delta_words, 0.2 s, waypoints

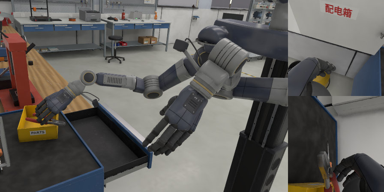R -359 514 849, -65 75 12, -25 -7 -96, 41, tips 14 18 124, 22 76 125, 5 73 126, -12 66 122, -27 68 109. L 56 312 510, -46 79 41, 33 -27 90, 96, tips 15 12 123, 21 -106 124, 4 -106 125, -13 -107 122, -28 -104 102. Camera 729, 3 41 91, 100 -8 0

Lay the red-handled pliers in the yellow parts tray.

R left 18 up 1 away 19 tipaway 1 cw 8 close 15t504535489i499478494m500485495r500500500l500500500 L right 0 tipaway 0
